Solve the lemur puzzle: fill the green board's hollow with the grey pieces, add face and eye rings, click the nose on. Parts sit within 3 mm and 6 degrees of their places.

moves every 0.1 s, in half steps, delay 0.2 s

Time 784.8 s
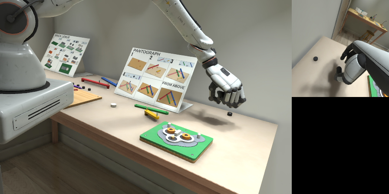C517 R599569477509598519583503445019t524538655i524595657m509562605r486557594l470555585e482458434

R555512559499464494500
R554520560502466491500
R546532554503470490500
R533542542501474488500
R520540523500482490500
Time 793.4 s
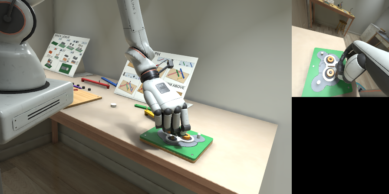C517 R532579411521598506548494412006t524547654i525585656m509564589r486560580l469560572e459426417

hold
R498502499
R497506498
R496506499
R497506500
R497506500
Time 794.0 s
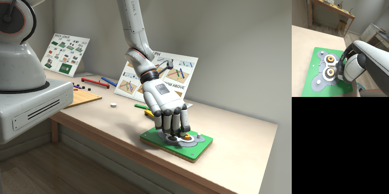C517 R531580411521598506548494412006t524547654i525585656m509564589r486560580l469560572e459427417

R498508499
R500508500
R500506500
R497506500
R497506500
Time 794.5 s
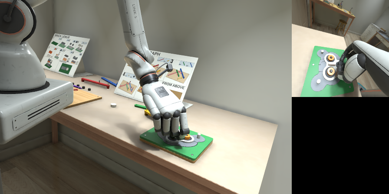C517 R531582411521598505548494412006t524547654i525585656m509564589r486560580l469560572e461428418

R500504500
R500502500
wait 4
R497504500t502513495i502487494m500499501l501499501
R497508500t503519492i504482491
R497510500502500501500i504482491
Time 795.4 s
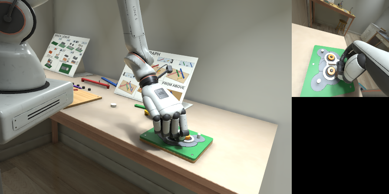C517 R531583411522597505548494412006t524548654i525585656m509564590r486560580l469559572e462429418

R499514502i503481491m500500499
R499516502500500500500t502519492i502481490l500500499
R497518500
R497522500
R499524502
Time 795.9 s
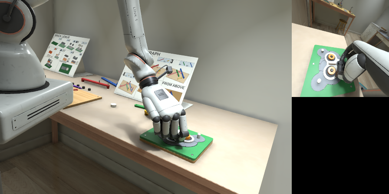C517 R531584411522597506548495412005t525548653i526585655m509564589r486561580l469559572e463429419

R499524502
hold
R499516502
R500506500
R500500500
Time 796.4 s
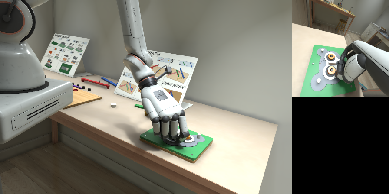C517 R531584411522597506548495412005t525548653i527586655m509564589r486561580l469559572e463430419

R500494500
R500494500
hold
hold
hold
